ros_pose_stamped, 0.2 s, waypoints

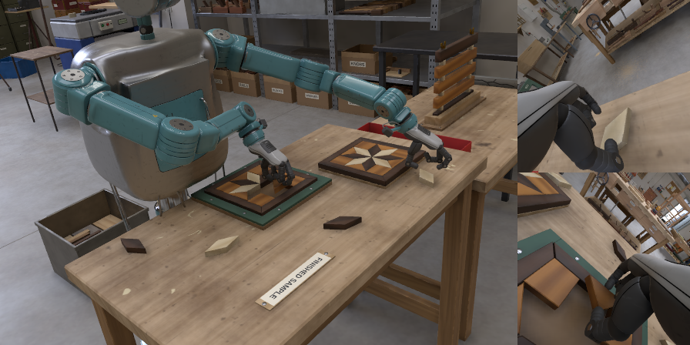R 355 139 49, 1 0 -100, 100 -1 0, 21, tips 17 22 107, 17 71 108, 7 45 64. L 651 449 38, 0 0 -100, -90 -43 0, 30, tips 16 -16 107, 16 -78 108, 6 -44 74. Base. Camera 1221 -733 687, -66 61 -43, 71 69 -12
right_pose: {position: {x: 0.3548, y: 0.1386, z: 0.0489}, orientation: {x: 0.709, y: 0.705, z: 0.003, w: 0.001}}
right_gripper: {position: 0.0211}
right_thumb: {thumb_x: 0.0167, thumb_y: 0.0216, thumb_z: 0.1067}
right_index: {index_x: 0.0168, index_y: 0.0707, index_z: 0.1078}
right_middle: {middle_x: 0.0067, middle_y: 0.0446, middle_z: 0.0637}
left_pose: {position: {x: 0.6513, y: 0.4493, z: 0.0380}, orientation: {x: -0.846, y: 0.532, z: 0.000, w: 0.000}}
left_gripper: {position: 0.0304}
left_thumb: {thumb_x: 0.0156, thumb_y: -0.0157, thumb_z: 0.1070}
left_index: {index_x: 0.0160, index_y: -0.0785, index_z: 0.1079}
left_middle: {middle_x: 0.0063, middle_y: -0.0437, middle_z: 0.0740}
base: {forward: 0.0000, left: 0.0000, turn_left: 0.000}

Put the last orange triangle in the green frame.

right_pose: {position: {x: 0.3529, y: 0.1396, z: 0.0479}, orientation: {x: 0.709, y: 0.705, z: 0.005, w: -0.005}}
right_gripper: {position: 0.0057}
right_thumb: {thumb_x: 0.0174, thumb_y: 0.0266, thumb_z: 0.1047}
right_index: {index_x: 0.0178, index_y: 0.0637, index_z: 0.1056}
right_middle: {middle_x: 0.0067, middle_y: 0.0446, middle_z: 0.0636}
left_pose: {position: {x: 0.6494, y: 0.4501, z: 0.0340}, orientation: {x: -0.849, y: 0.529, z: 0.000, w: 0.000}}
left_gripper: {position: 0.0307}
left_thumb: {thumb_x: 0.0153, thumb_y: -0.0159, thumb_z: 0.1076}
left_index: {index_x: 0.0160, index_y: -0.0786, index_z: 0.1079}
left_middle: {middle_x: 0.0063, middle_y: -0.0437, middle_z: 0.0741}
base: {forward: -0.0001, left: -0.0001, turn_left: 0.000}
